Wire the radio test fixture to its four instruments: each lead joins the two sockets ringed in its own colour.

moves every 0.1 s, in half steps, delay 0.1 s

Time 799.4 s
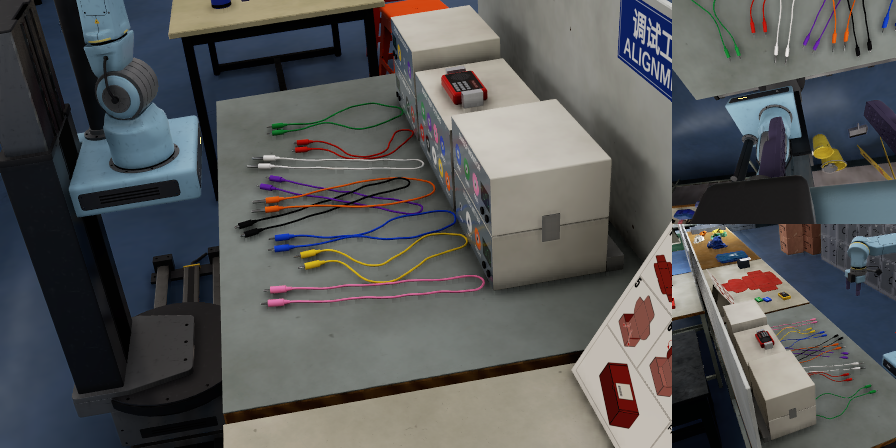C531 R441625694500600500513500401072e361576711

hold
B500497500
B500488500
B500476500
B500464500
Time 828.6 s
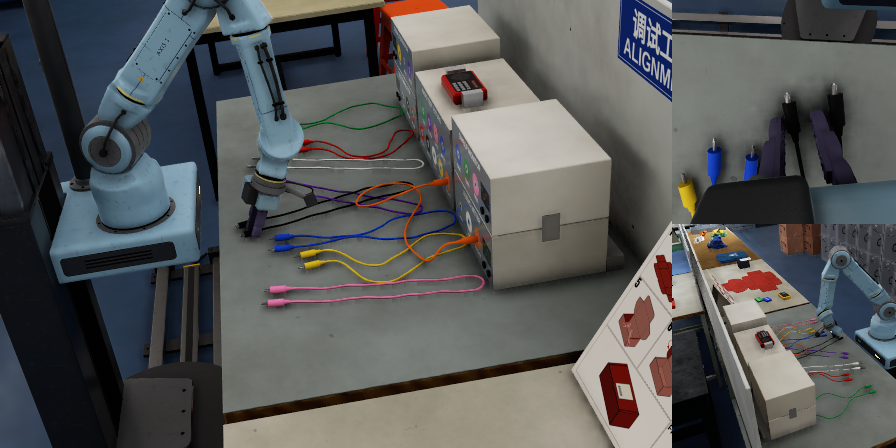C531 R436727617463591484460500592025e437600632

R500502500500500500476
hold
hold
hold
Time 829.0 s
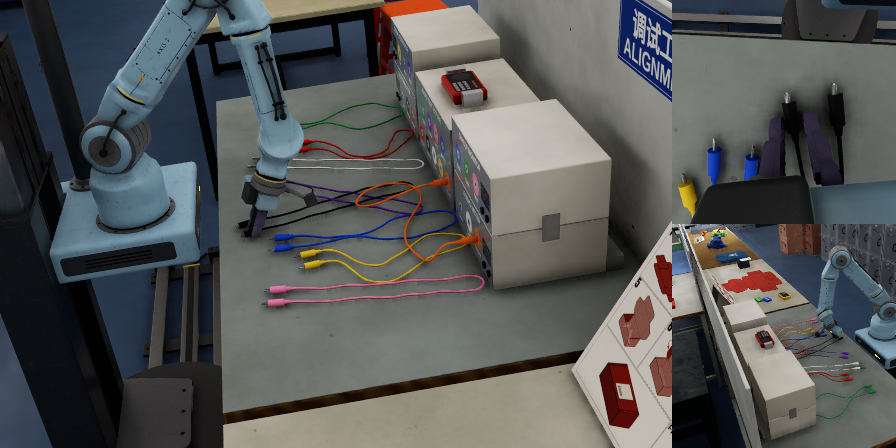C531 R436727617463591484461500592013e437600632

hold
hold
hold
hold
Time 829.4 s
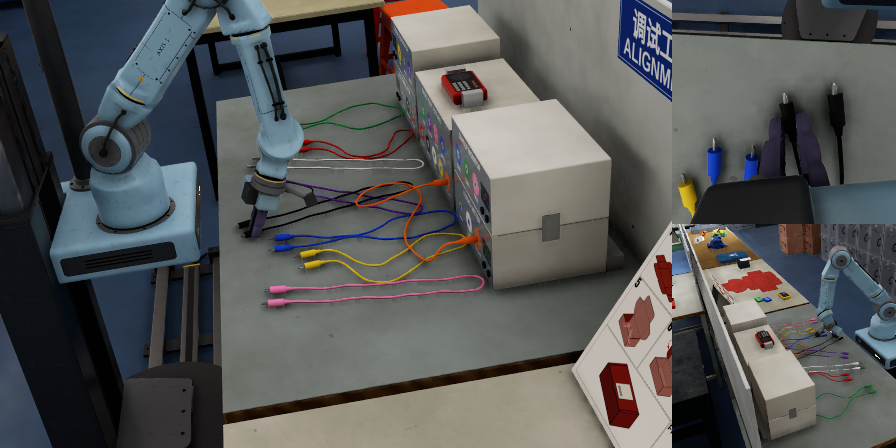C531 R436727617463591484461500592012e437600632

R502482502500498500500e486486512
R503460504500492500500e467470524
R511442512500468500500
R521436521500442500500
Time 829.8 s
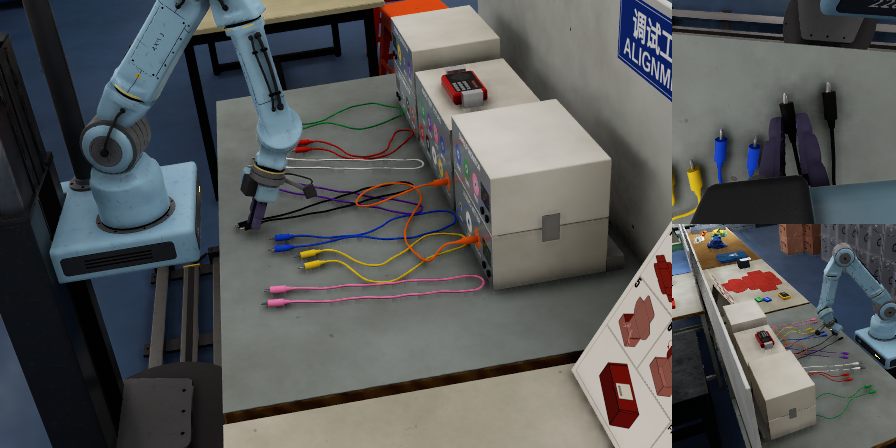C531 R438719618465592480450500587012e430595637

R534444535500426500500
R544456546500416500500
R553468556498412500500
R556476562498412500500
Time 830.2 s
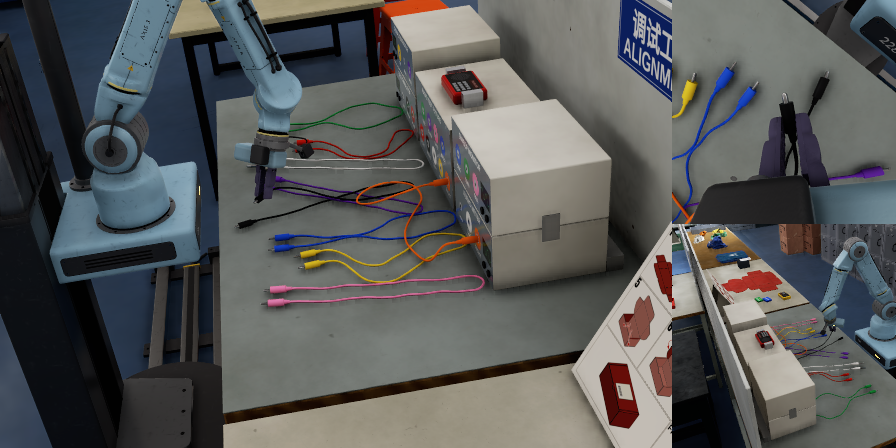C531 R447709628483591463409500542012e420588647

R560484563500412500500
R562490561502412500500e491496519
R564496565500412500500e498500516
R564500565500414498500
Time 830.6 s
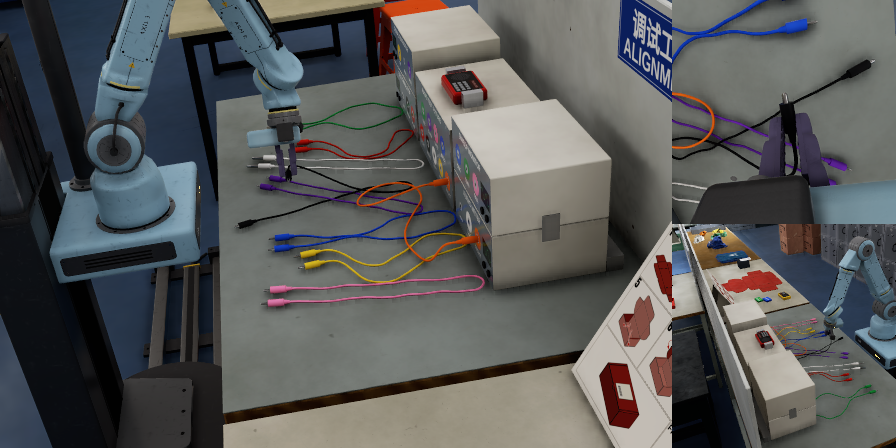C531 R460706642509591461403499477012e418587652

R566502563500412500500
R566504561500412500500
R570508562502410500500
R569510560502412500500
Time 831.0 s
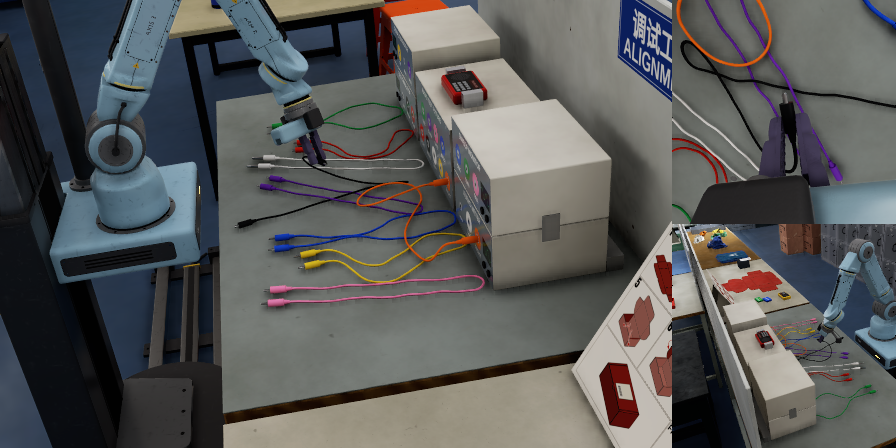C531 R475707656531592475440499420012e420589655

R573514556502416498500
R579516557500420498500
R587520556500430500500
R596522551502444500500
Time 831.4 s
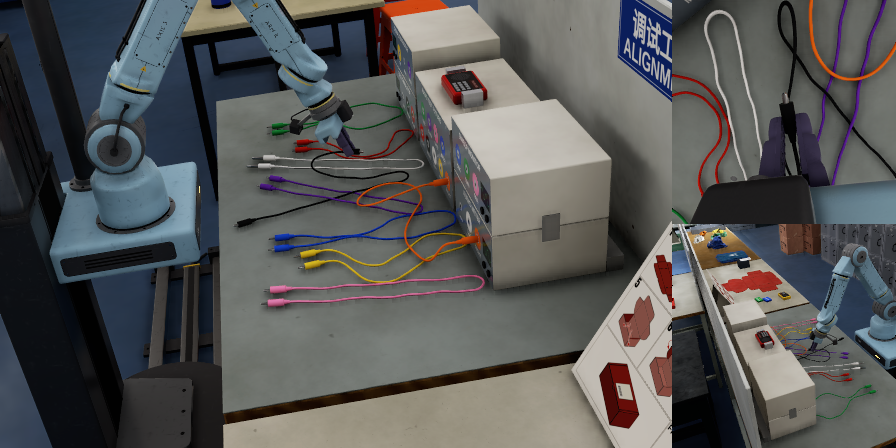C531 R492711669540592497496499400012e430595652

R602524540502464500500
R599522529502484500500e575564456
R584516519502494500500e559556468
R561510508e537540483
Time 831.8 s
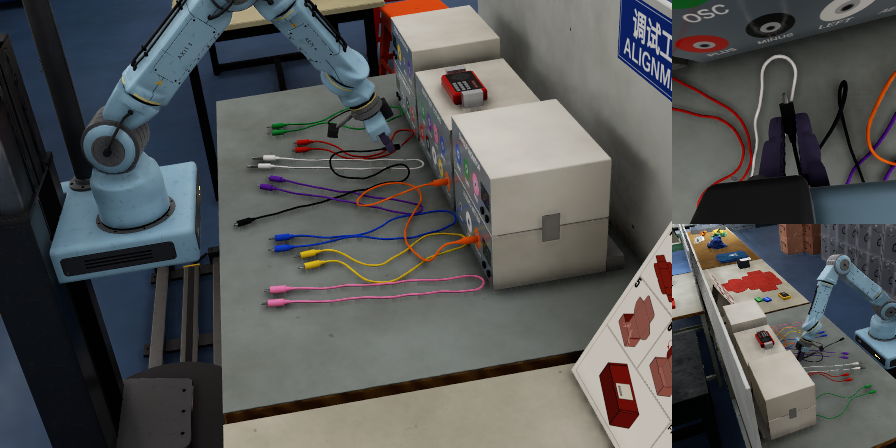C531 R513716677539592506515500401012e446608643

R534502503e519522492
Re506508497
R502500498
hold
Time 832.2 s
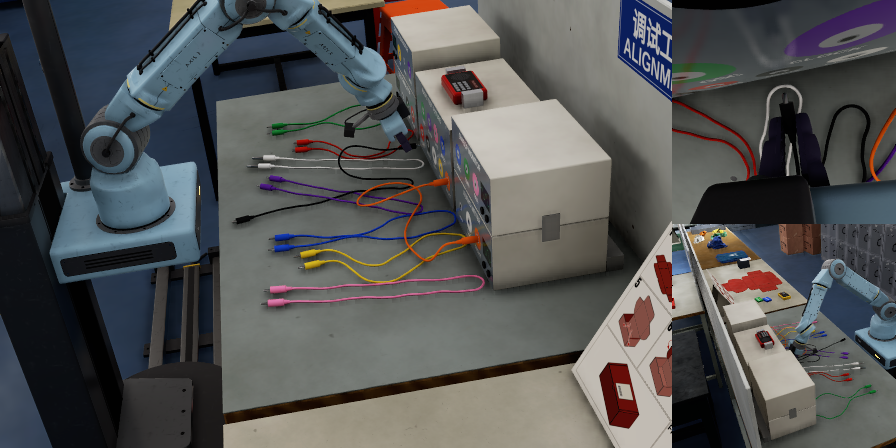C531 R517716677539592506514500401012e448611642

hold
R506500501
R516500504498502500500
R522500503
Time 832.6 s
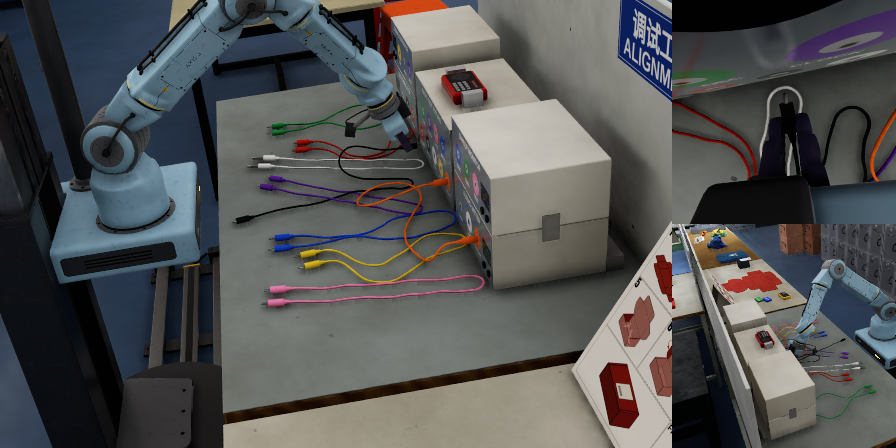C531 R519716677539592505513500401012e449612642

R522498503
R522498503
R522500503
R524500503
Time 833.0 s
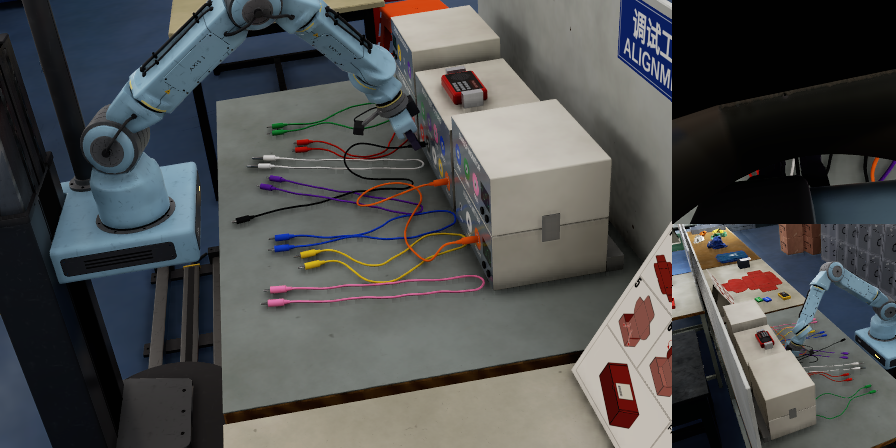C531 R523716678539592504513499401012e451615642

R526500503
R522500503
hold
hold
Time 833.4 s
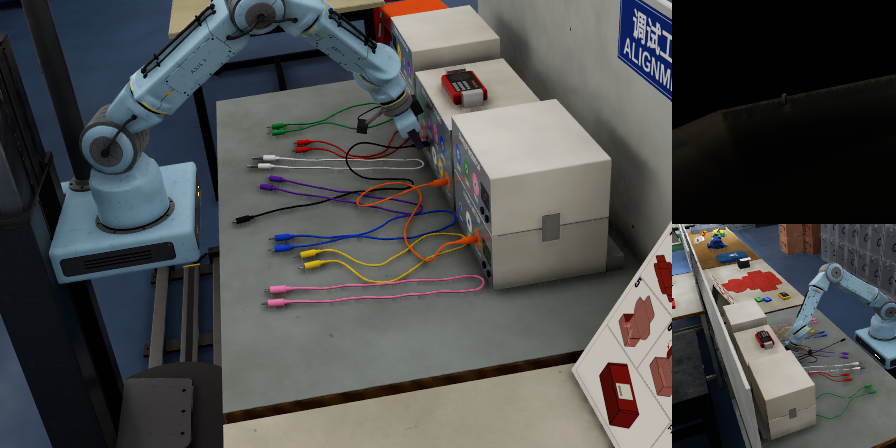C531 R524716678538593504512499401012e452616641

R508500501
R498500500
R496500499
hold
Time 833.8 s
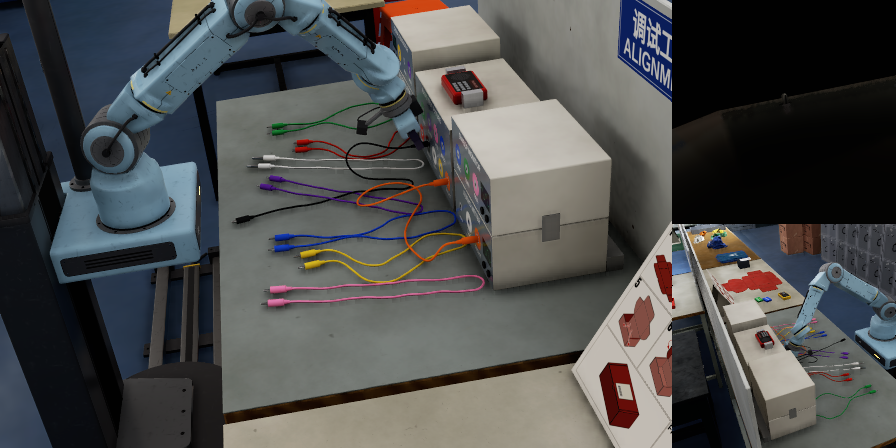C531 R524716678540592505513499401012e452615642

hold
R496498499500500500513
hold
hold
hold
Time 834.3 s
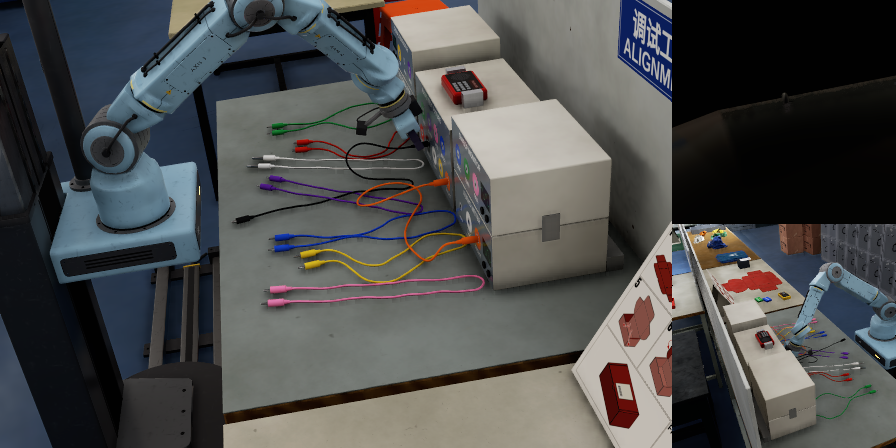C531 R523716678540592505513499401024e451615642

hold
hold
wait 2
R490488499
R474474495
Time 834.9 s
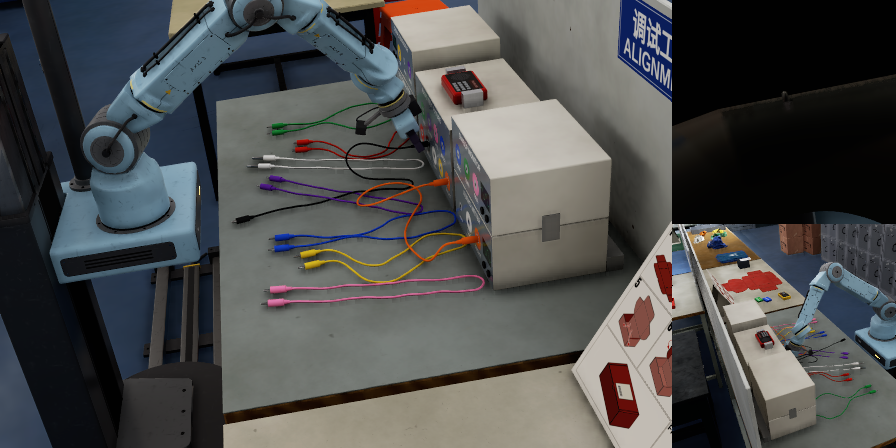C531 R523715678540592505513499401025e450614642

R451462487e461456487
R432460481e448444485
R409462468500506500500e430432495
R397468458500514500500
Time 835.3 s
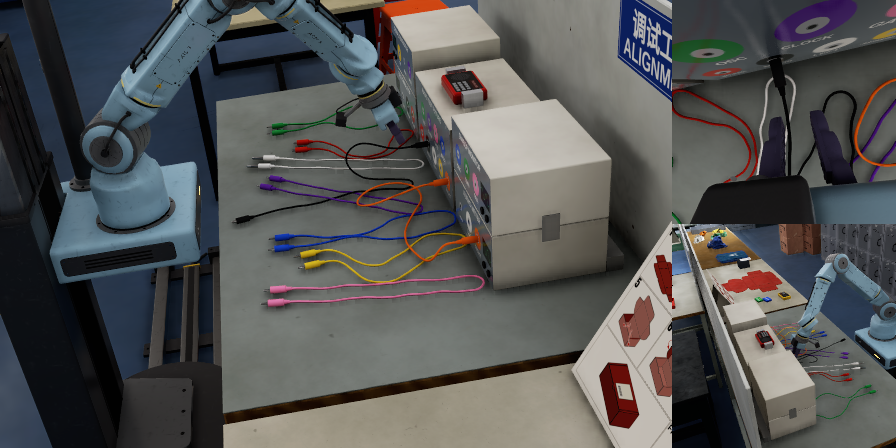C531 R508707674540592504511500401025e439601640

R396474450500534500500
R404482449500554500500
R412488450500570500500
R422492451500580500500
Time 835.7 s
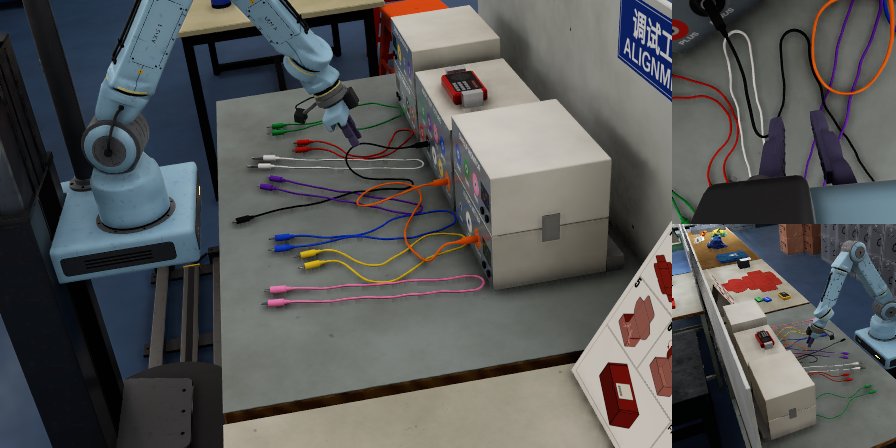C531 R487702663539591490475500403025e422589648

R430496452500586500500e469484520
R433498455500586500500e481490509
R435500455498588502500e487494506
R433502455498588502500
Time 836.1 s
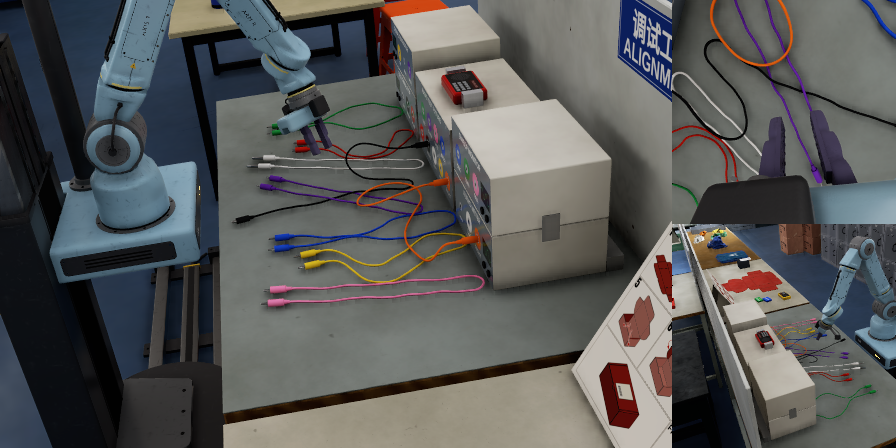C531 R472701652526591468422500438025e416586651

R433504455500588500500
R435504455500586500500
R435508457500588502500
R435510457500588502500
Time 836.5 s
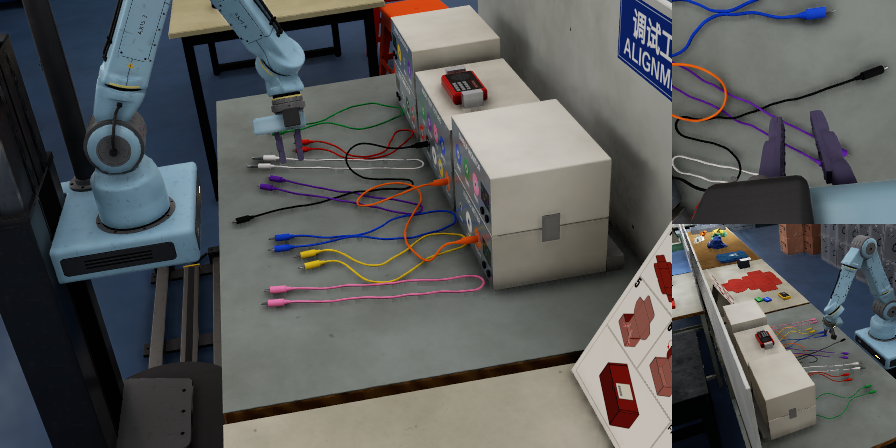C531 R457702643501591459400500499025e415586651

R437512457500586500500
R439516458500586500500
R441522460500584502500
R445526462500584500500e521508464
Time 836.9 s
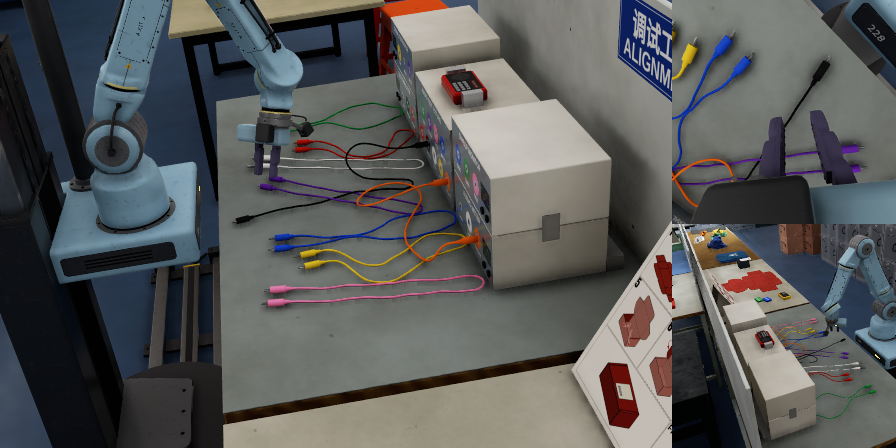C531 R444705633475591467421500561025e417587647

R450530467500578500500
R459534474502566500500
R470536484502544500500
R479534489500520500500
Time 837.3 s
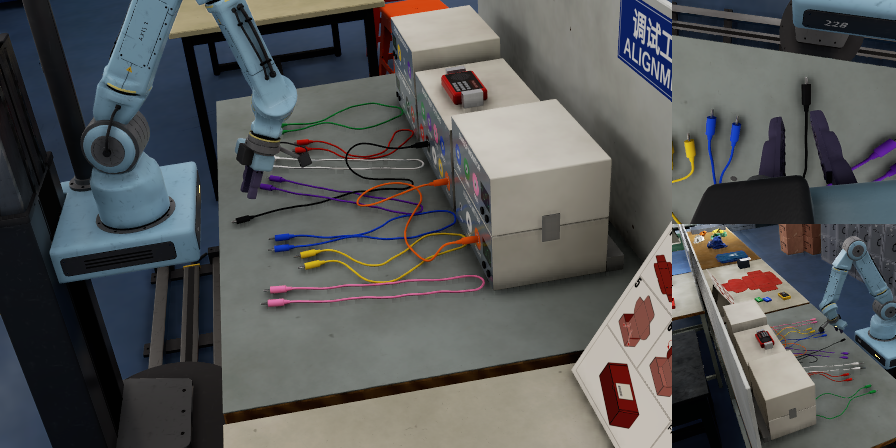C531 R434713627463591483459500591025e423590640

R489522494500508500500
hold
R500500500
hold
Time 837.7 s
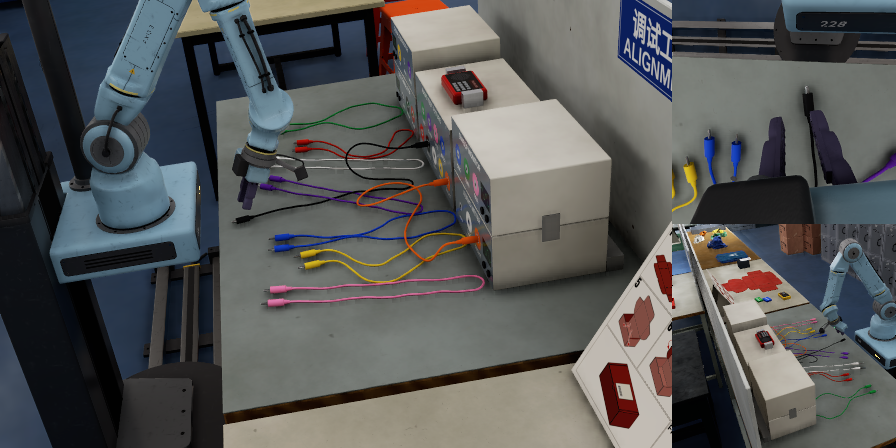C531 R433716627462591485462500593025e425591639

hold
hold
R494508511500502500500
R489520523500506500500e519512525
R489532523500508500500e532522533
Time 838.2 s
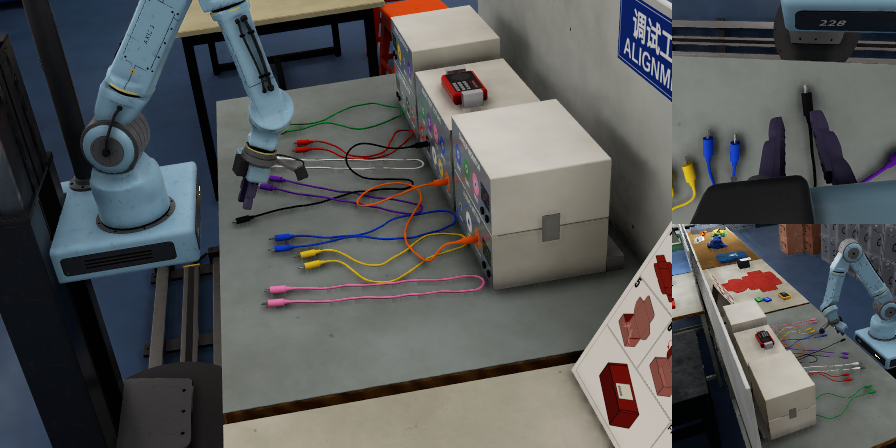C531 R432717628462591485463500593025e427592641

R494540515e540528530
R497534508500502500500e536528521
R497526504e526522514
R500520502e521516511
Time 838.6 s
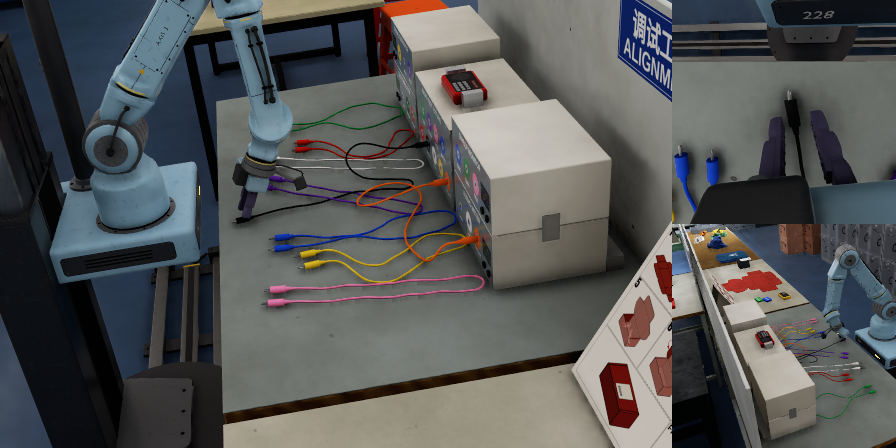C531 R431724631462591486466500594025e435598646

R500514500e515512510
R500506500
hold
R500502500500500500476
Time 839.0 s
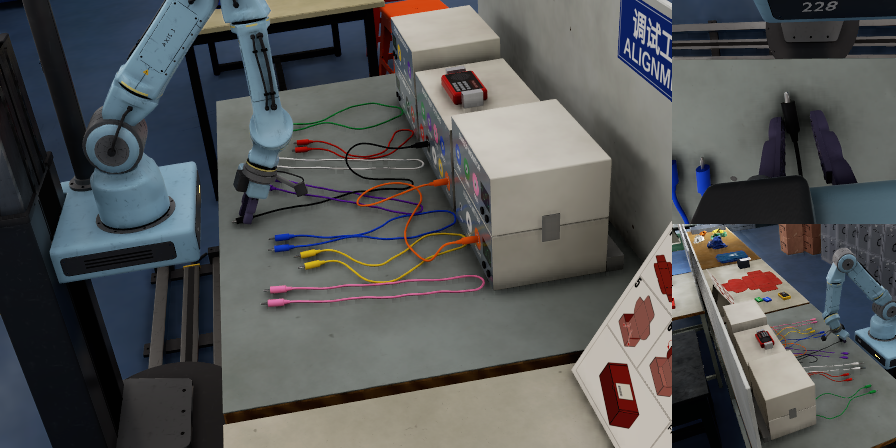C531 R431727631462591486466500594025e437600648

hold
hold
hold
hold
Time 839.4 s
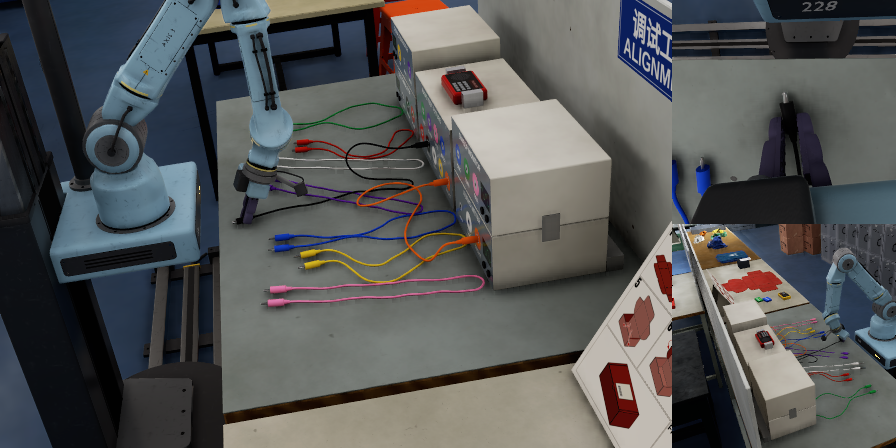C531 R431727631462591486466500594012e437600648

hold
hold
hold
R500482502e483486508
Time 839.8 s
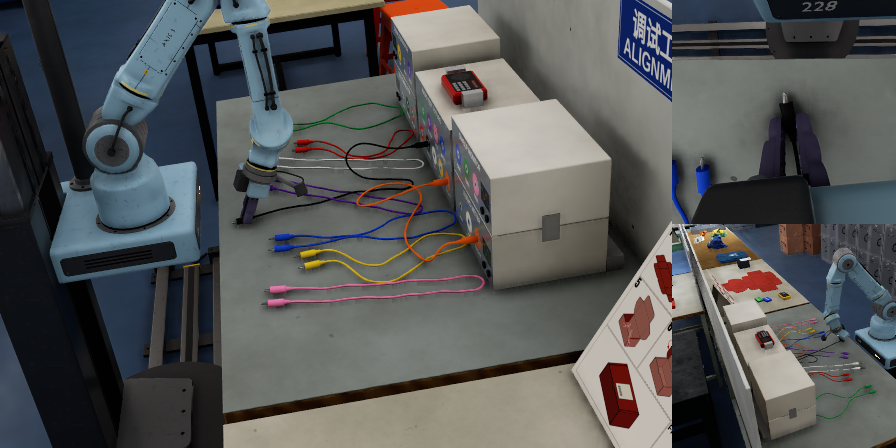C531 R431727631462591486466500594012e437600648

R501462504500494500500e461472519
R508446517500476500500
R518440535500456500500
R525444554500440500500
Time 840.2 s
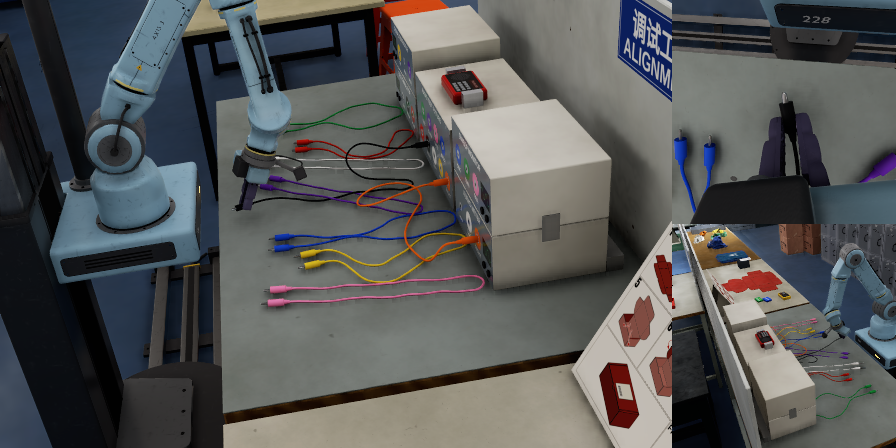C531 R433716635465591480450500587012e425592654

R533456571500428500500
R539468582500424500500
R541476584500424500500
R543484583500424500500
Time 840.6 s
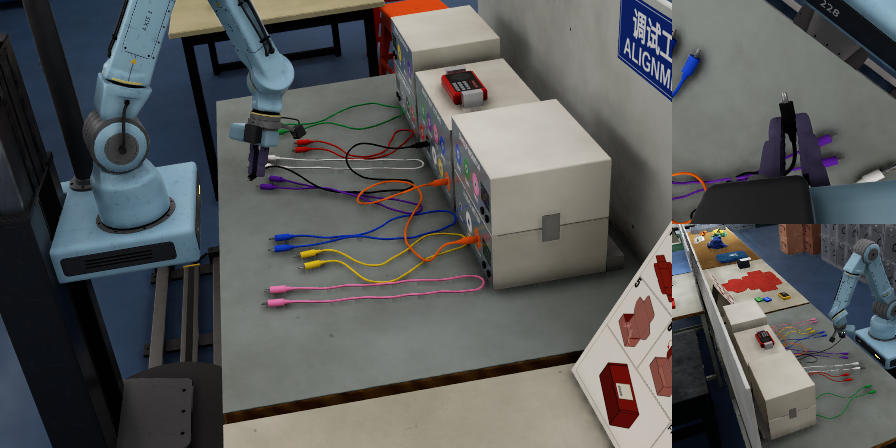C531 R441708652481591464412500547012e415588664

R543490584500424500500
R547492589500422500500
R547494587500424500500
R551496590500424500500
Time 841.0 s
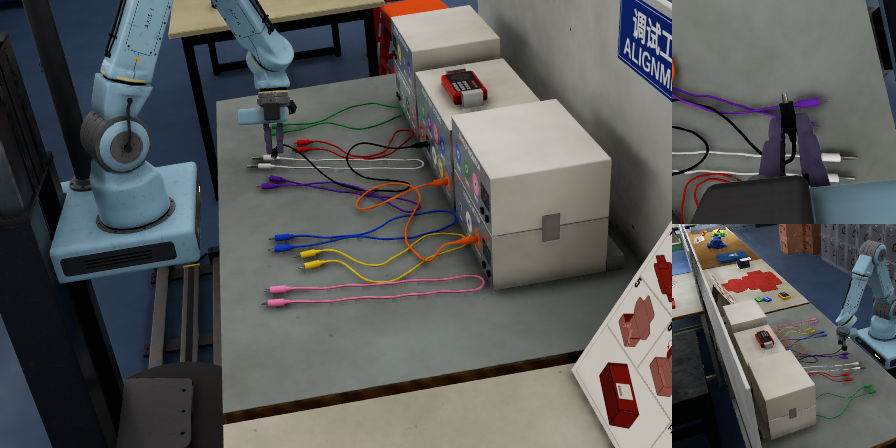C531 R451706672504591459401499490012e412589672

R551500590500424498500
R553502590502422498500e509512521
R551504588502426500500
R555506586502424500500
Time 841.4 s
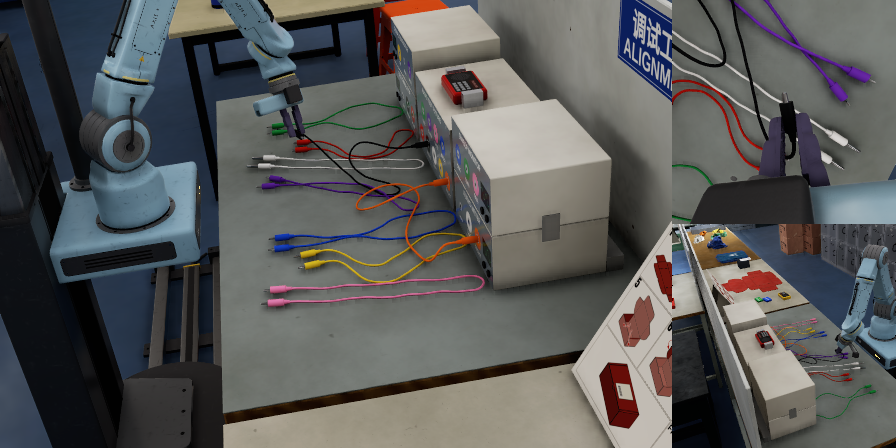C531 R462706691525592469423500437012e414592677

R555506586500424500500
R559508587500424500500
R563512585502426500500
R567516584502430500500
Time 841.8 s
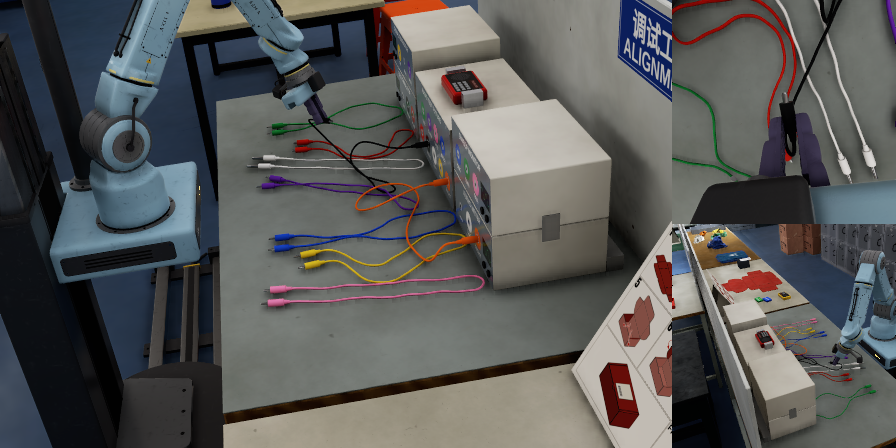C531 R475708711538592487470499405012e420597681

R576518581502436500500
R586522578502448500500
R594524569502462498500
R596524553500478498500e573566498
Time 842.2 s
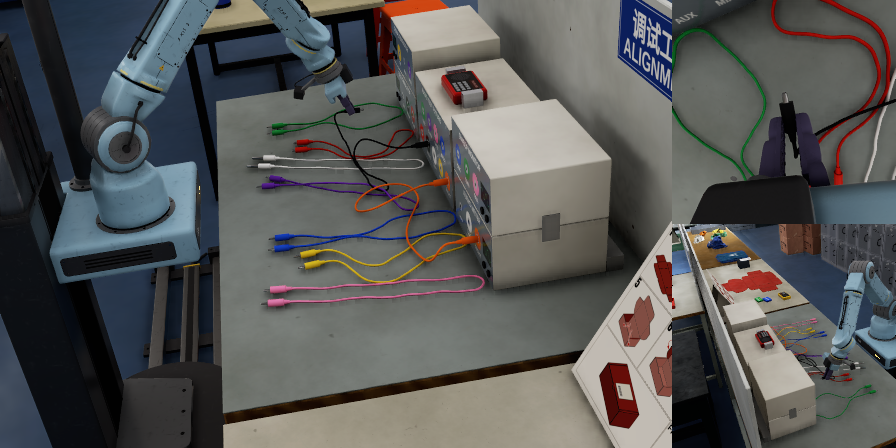C531 R493713728540592504510500401012e434608682

R588520534
R568512517502500500500
R547506508
R526502501
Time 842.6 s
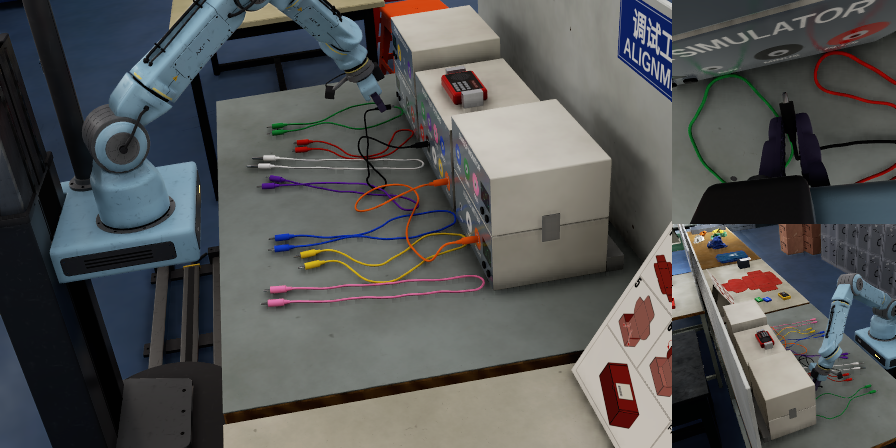C531 R508716733540592505514500401012e445619682

hold
hold
hold
R510500499
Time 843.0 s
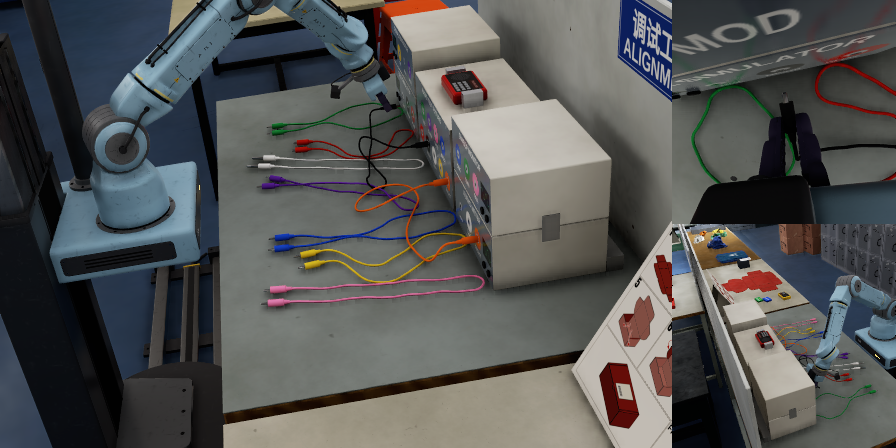C531 R509716733540592505514500401012e445619682

R520498501
R524500503
R522500503500502500500
R524500503
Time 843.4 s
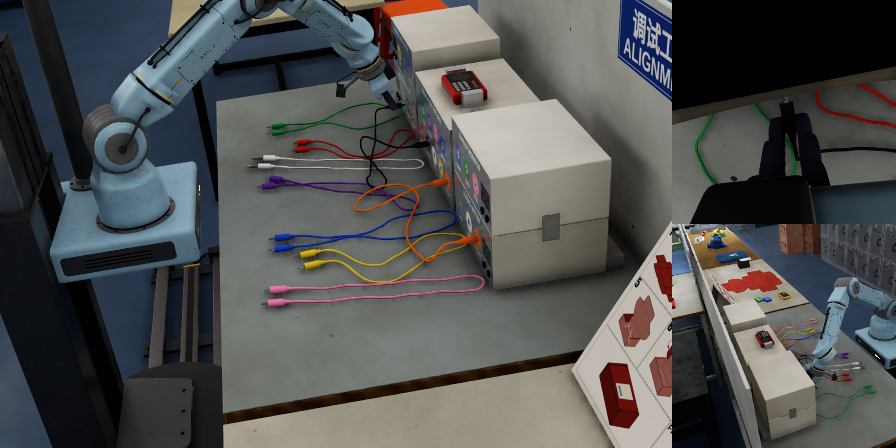C531 R513716734540592505513500401012e448622681

R524500503
R524500503
R528500504
hold
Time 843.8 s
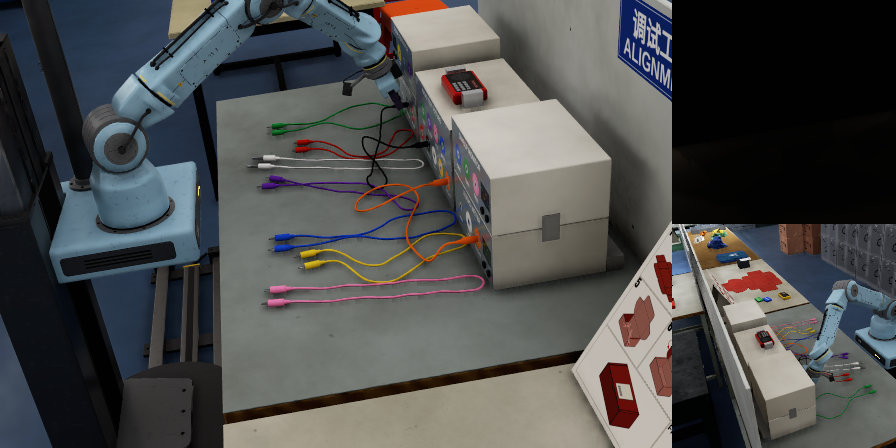C531 R516716734538592504512499401012e449625682

R520500503503498496500
hold
hold
R510500501
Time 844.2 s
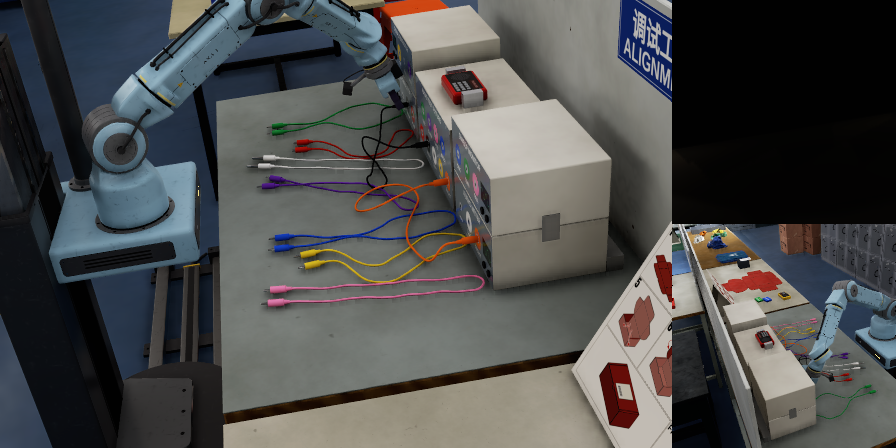C531 R516716734538592504512500401012e450625681

R500500500
R498498500
hold
hold
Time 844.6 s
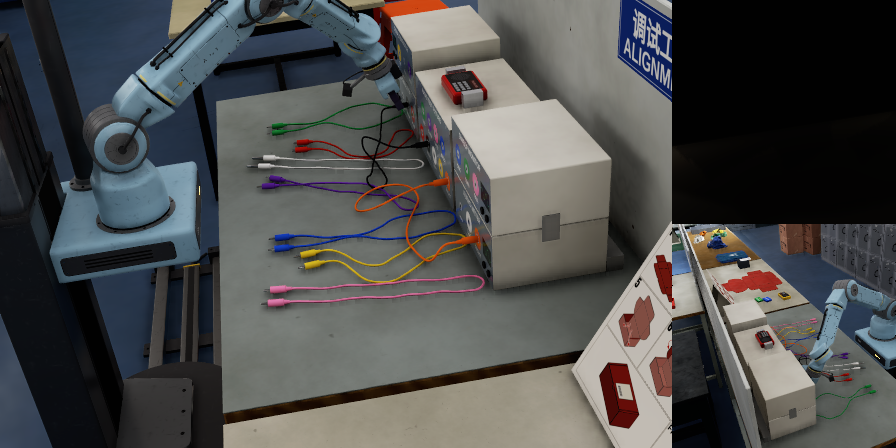C531 R516716734539592505513500401012e449624681

R498498500500500500512
hold
hold
hold
hold
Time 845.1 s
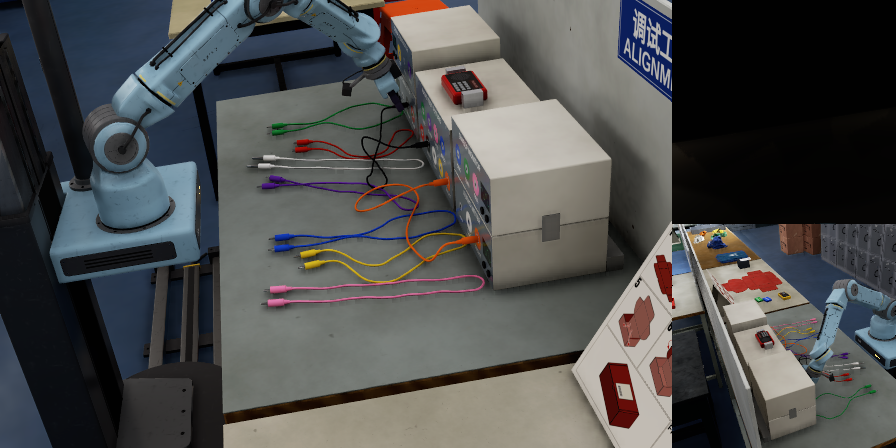C531 R516716734539592506513500401024e449623681

hold
R488486498
R472472496
R448458493
R425456488500498500500
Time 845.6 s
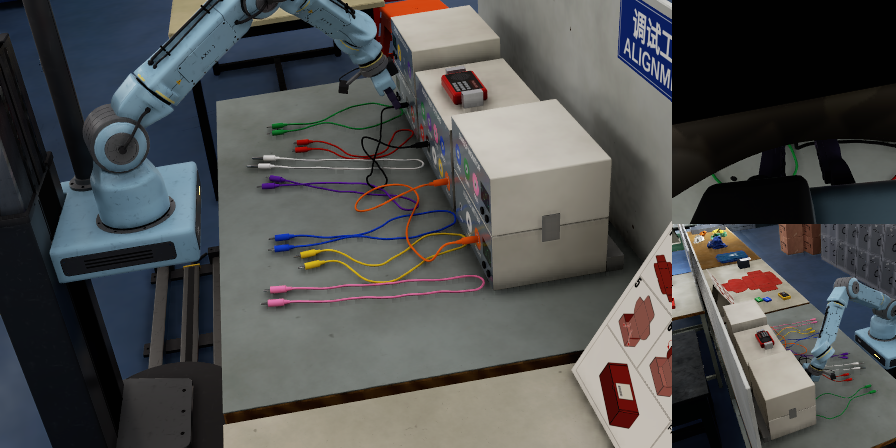C531 R511712734540592506513500401024e444617680

R404458479500484500500
R394464476498466500500e445426456
R404474477498440500500e464442437
R425486484500420500500e492466422
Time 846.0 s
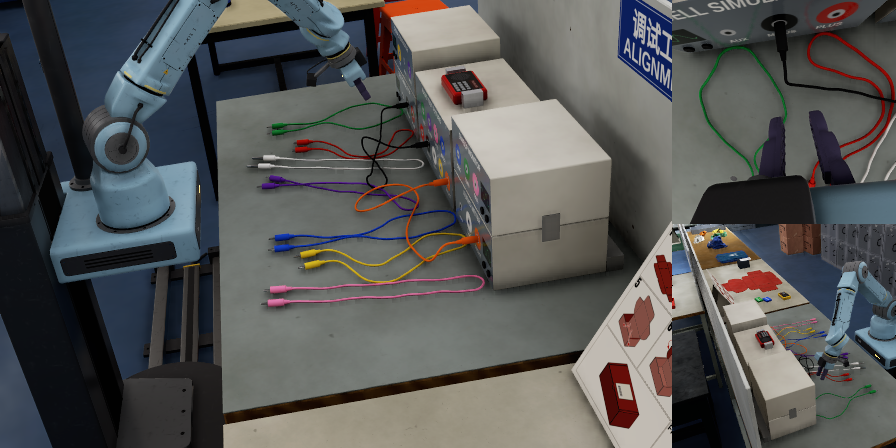C531 R491703729538592512531500405024e433601671

R441492488500414500500e516488411
R451494489500416500500
R459498490500418502500
R463500489502422502500
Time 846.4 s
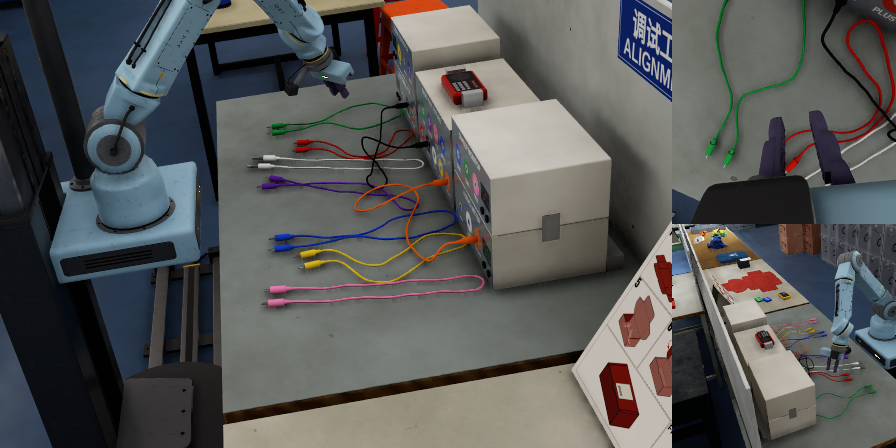C531 R478701727524592532581499441024e438602652

R465500489502422500500
R469502490502424500500e562568413
R471502490502426502500e561578423
R472504486500424502500e552576440
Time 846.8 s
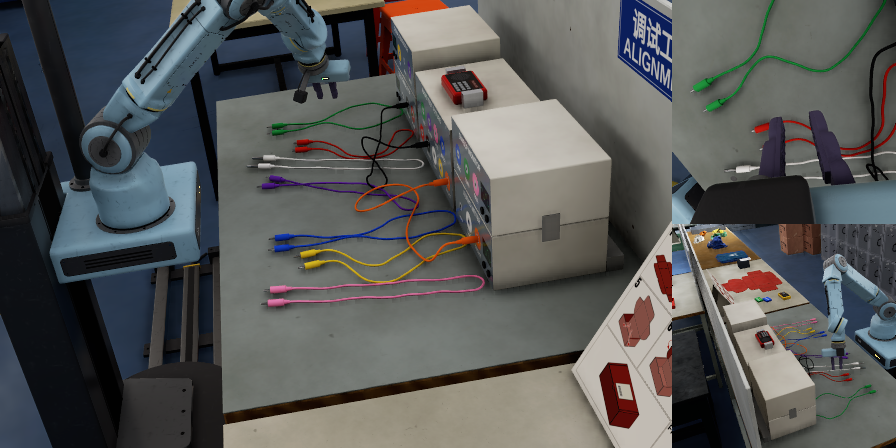C531 R470701724502591540600500496024e451615634

R472506486500424500500
R472510486502422500500
R474514482500420502500
R476516483500420502500
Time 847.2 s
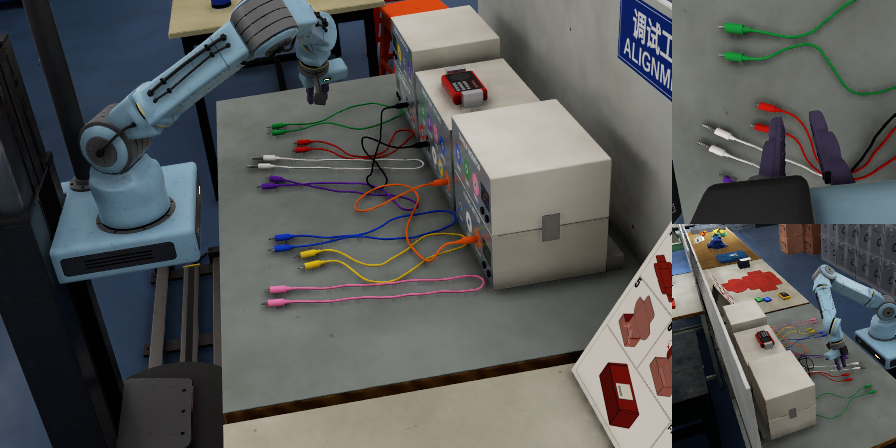C531 R464703721479591535586500551024e459628628

R480522483500418500500
R486526484500418500500e523538523
R490530487500420500500e522538533
R494530487500428500500
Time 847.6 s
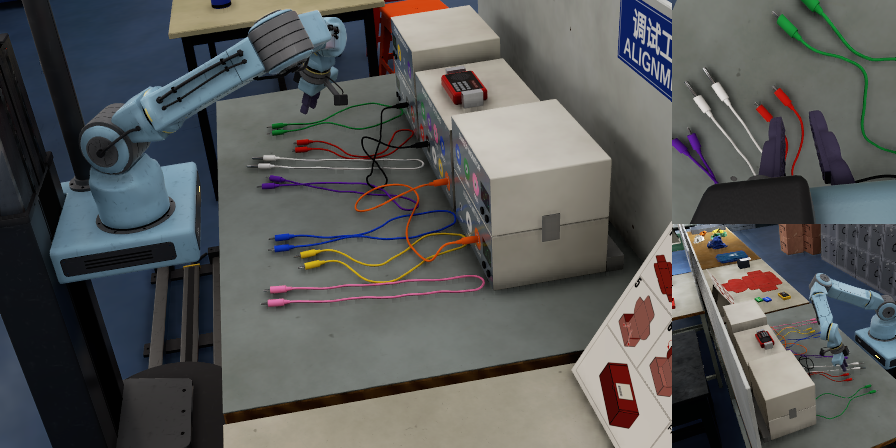C531 R460708717463591516540500592024e464637633

R497532492500448500500
R501534496500468500500
R503524496500486500500
hold
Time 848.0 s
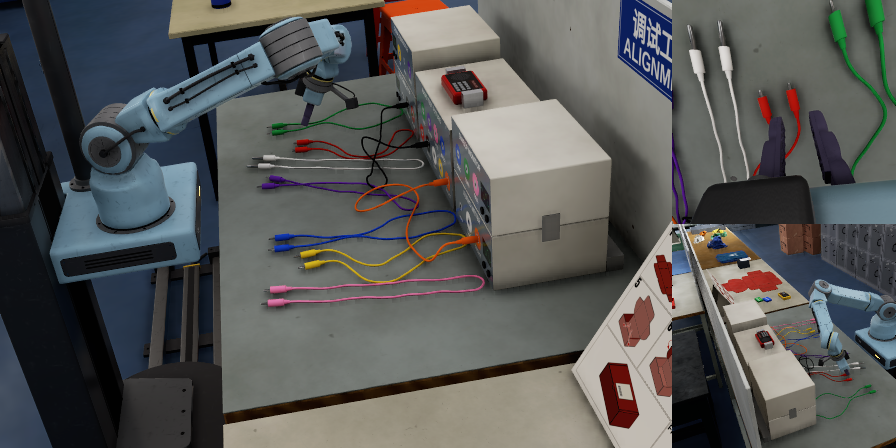C531 R459715716459591503507500600024e466640638

R500500500
hold
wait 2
R496520503502498502500
R491540505502496502500
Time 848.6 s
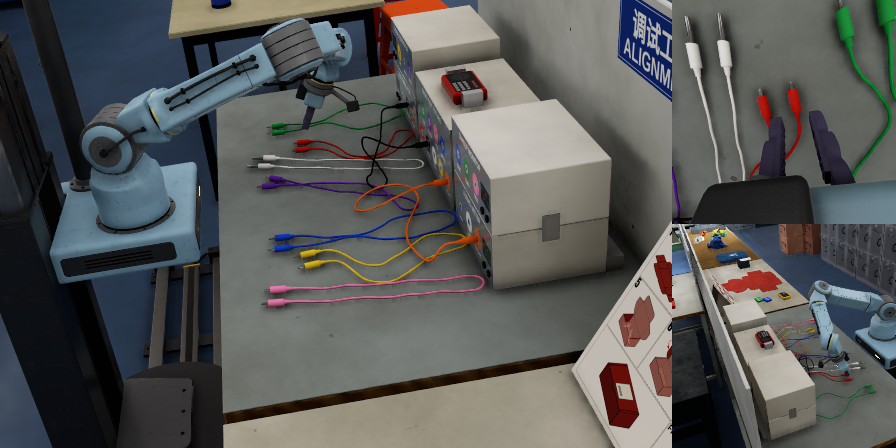C531 R459716716460591503507500600024e466641639

R493546505
R497538504
R500530502
R500520502e506516503
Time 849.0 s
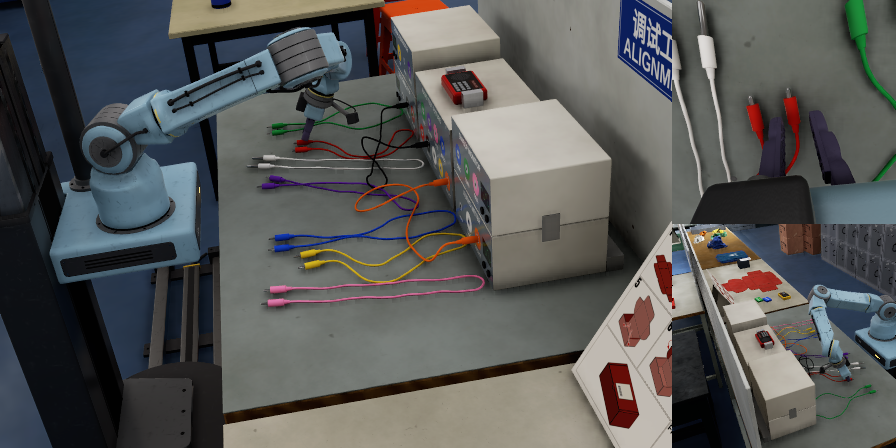C531 R458725717459591502505500600024e468647641

R500510502e504512501
Re502504500
hold
R500500500500500500476
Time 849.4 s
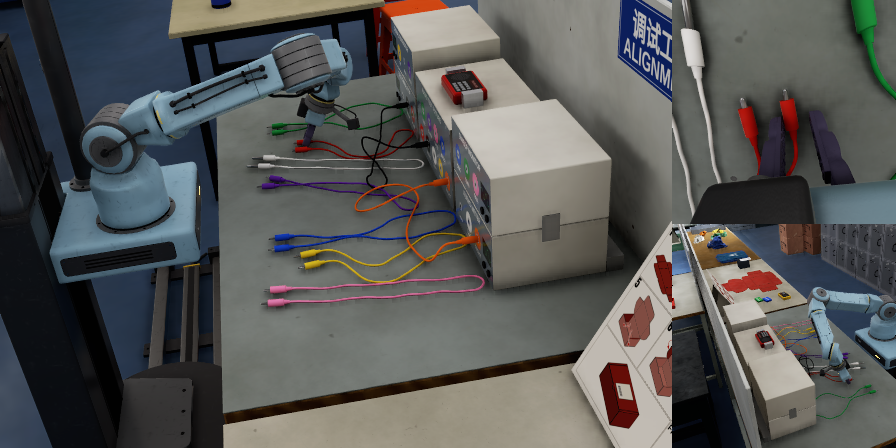C531 R458727717459591502505500600024e469648641

hold
hold
hold
hold
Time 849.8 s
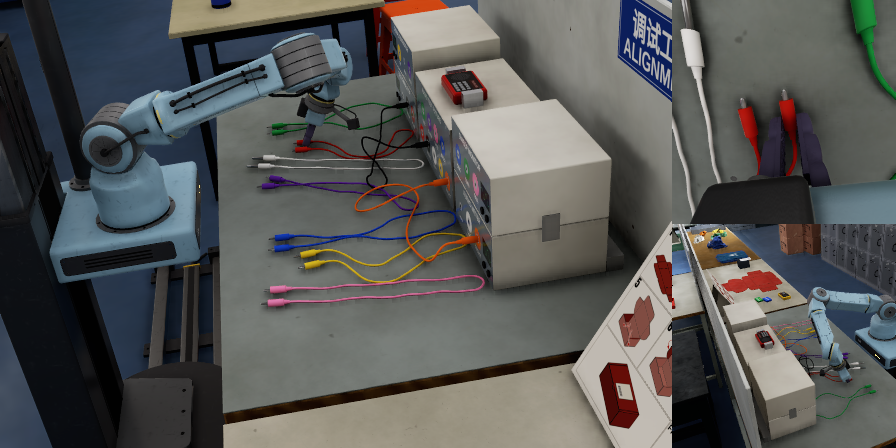C531 R458727717459591502505500600012e469648641

hold
hold
hold
R500480500500502500500
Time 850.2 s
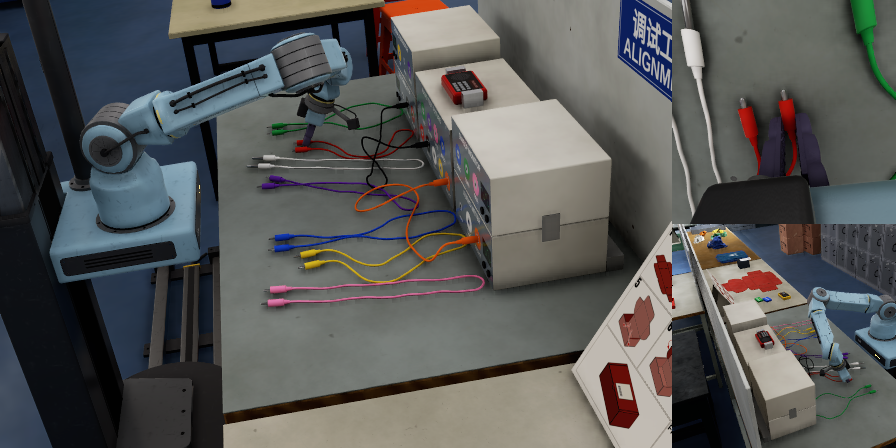C531 R458727717459591502505500600011e469648641

R500462500500510500500
R500454500500532500500
R502456502500556500500e488474456
R504458503500572500500e485474450
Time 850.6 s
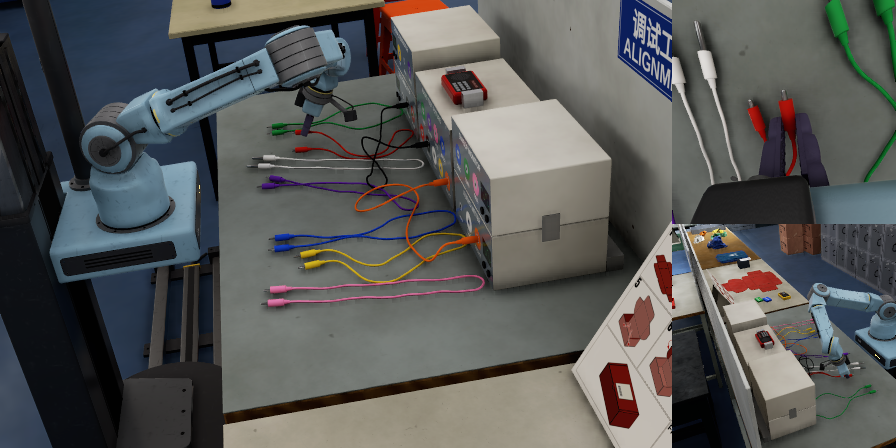C531 R458718717461591512529500596011e466642635

R505462505500580500500e476454456
R510466503500582500500e466432471
R514466502498586500500
R520472499498584500500
